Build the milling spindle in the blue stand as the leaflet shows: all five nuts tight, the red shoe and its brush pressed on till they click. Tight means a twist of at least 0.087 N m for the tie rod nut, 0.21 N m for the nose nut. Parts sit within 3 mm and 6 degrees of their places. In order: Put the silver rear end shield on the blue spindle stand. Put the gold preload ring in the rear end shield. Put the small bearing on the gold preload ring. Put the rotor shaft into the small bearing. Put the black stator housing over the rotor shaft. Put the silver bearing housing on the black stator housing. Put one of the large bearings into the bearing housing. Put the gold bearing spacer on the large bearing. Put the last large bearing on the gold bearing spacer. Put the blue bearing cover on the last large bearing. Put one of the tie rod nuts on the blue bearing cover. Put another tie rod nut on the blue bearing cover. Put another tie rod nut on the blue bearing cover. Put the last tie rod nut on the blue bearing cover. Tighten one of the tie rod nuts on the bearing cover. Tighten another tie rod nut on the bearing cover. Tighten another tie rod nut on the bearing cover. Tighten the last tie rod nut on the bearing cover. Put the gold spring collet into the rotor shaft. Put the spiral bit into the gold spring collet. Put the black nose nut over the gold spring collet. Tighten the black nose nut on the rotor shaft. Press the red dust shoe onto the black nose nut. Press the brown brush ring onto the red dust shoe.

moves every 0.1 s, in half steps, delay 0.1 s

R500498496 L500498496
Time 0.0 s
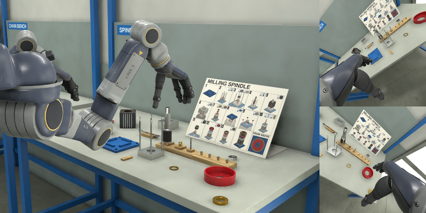C513 R509561532500600500570500571096t515488623i521606624m504606625r487607622l472604602e455574500 L415571581500600500430500429096t515512623i521394624m504394625r487393622l472396602e349580572

R500496496 L500494496
R499486498e500488500 L499486498e500488500
R499474498e500476500 L499474498e499476498
R499464496e500464500 L499462496e499464498
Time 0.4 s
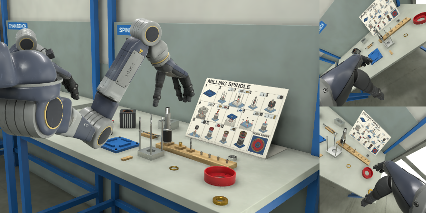C513 R509558532500600500570500571096t515488623i521606624m504606625r487607622l472604602e455571500 L415568581500600500430500429096t515512623i521394624m504394625r487393622l472396602e349577572

R500454494e502456499 L500454496e503456501
R500444496e503448503 L500444496e504448505
R501448497e503450503 L500446496e504450505
R501458497e500460500 L499456498e502460499
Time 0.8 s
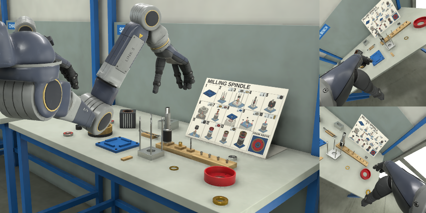C513 R509547532500600500570500571096t515488623i521606624m504606625r487607622l472604602e456561501 L415557581500600500430500429096t515512623i521394624m504394625r487393622l472396602e350566573

R499458496e500458500 L499458498e500460500
R499458496e500460500 L500460496e500460500
R499458496e502460499 L500458496e500460500
R501458497e502460499 L499458496e500460500
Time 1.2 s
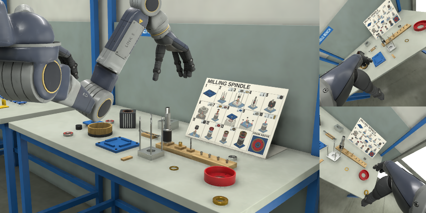C513 R509538532500600500570500571096t515488623i521606624m504606625r487607622l472604602e456552500 L415548581500600500430500429096t515512623i521394624m504394625r487393622l472396602e350558573

R501458497e500460500 L499458498e502460499
R500460496e500460500 L501458497e502460499
R500458496e500460500 L500456496e502458499
R500458496e500460500 L499458496e500460500
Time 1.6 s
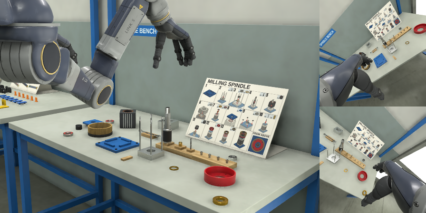C513 R509529532500600500570500571096t515488623i521606624m504606625r487607622l472604602e456543500 L415539581500600500430500429096t515512623i521394624m504394625r487393622l472396602e350549573

R499460496e500462500 L499460496e500462500
R499462496e500462500 L500460496e500462500
R499464496e499464498 L500462496e499462498
R500470496e497468497 L500470496e497470493
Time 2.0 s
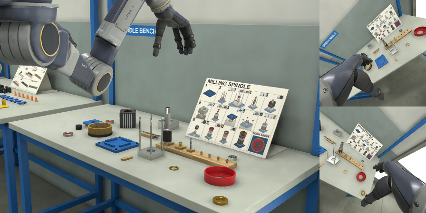C513 R509521532500600500570500571096t515488623i521606624m504606625r487607622l472604602e456535500 L415531581500600500430500429096t515512623i521394624m504394625r487393622l472396602e349540573

R501482497 L499482496e498482494
hold
L501498497
hold
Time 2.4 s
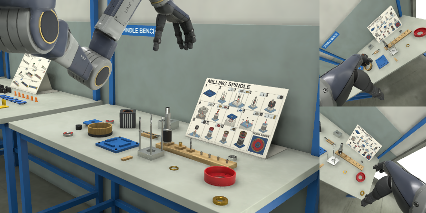C513 R509519532500600500570500571096t515488623i521606624m504606625r487607622l472604602e455532500 L414529581500600500430500429096t515512623i521394624m504394625r487393622l472396602e349538572

hold
hold
hold
R502496495502500499500
R507496497503500497500e513504495
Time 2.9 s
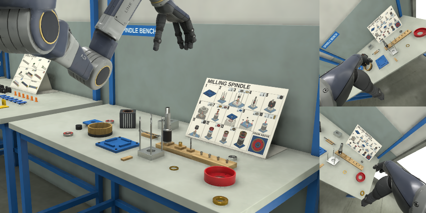C513 R509519532500600500570500571096t515488623i521606624m504606625r487607622l472604602e455532500 L415529581500600500430500429096t515512623i521394624m504394625r487393622l472396602e349538572

R515494499504498494500e524508489
R521494499504498494500e531510486
R523492500505496492500e538512482
R527494498507494491500e546518474
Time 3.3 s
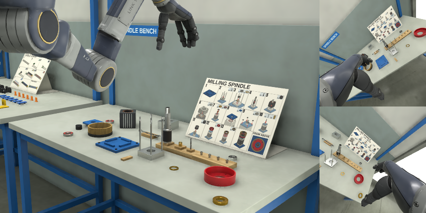C513 R513518533504600503569495572096t515488623i521606624m504606625r487607622l472604602e462534497 L415529581500600500430500429096t515512623i521394624m504394625r487393622l472396602e349538572

R529496498507494491500e552520468
R529500498507492491500e555522460
R531506497505490492500e559524452
R531512493504490494500e561524445
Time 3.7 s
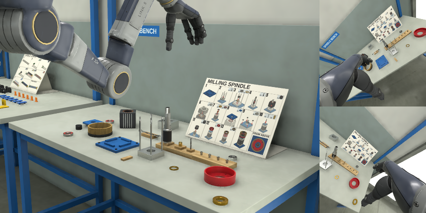C513 R519517534511599507565488575096t515488623i521606624m504606625r487607622l472604602e470538491 L415529581500600500430500429096t515512623i521394624m504394625r487393622l472396602e349538572

R531518486502488495500e562524436
R533522479503488497500e559522431
R534526470501488497500e557520423
R534528460500490500500e555516418
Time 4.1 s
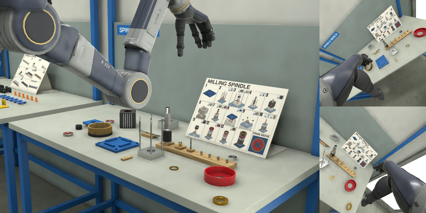C513 R526521532514599510558484580096t515488623i521606624m504606625r487607622l472604602e483543478 L415529581500600500430500429096t515512623i521394624m504394625r487393622l472396602e349538572

R535528451498490501500e549512413
R537532444496490501500e543510409
R533536439497492503500e537508405
R527540434498492507500e528508404
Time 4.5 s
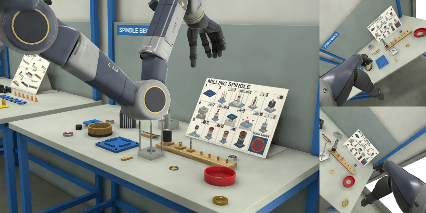C513 R534528522514599509552486584096t515488623i521606624m504606625r487607622l472604602e494546459 L415529581500600500430500429096t515512623i521394624m504394625r487393622l472396602e349538572

R522542432497494510500e520506405
R515544430498494511500e512504406
R508546429499494515500e504504407
R501546429500496517500e496504410
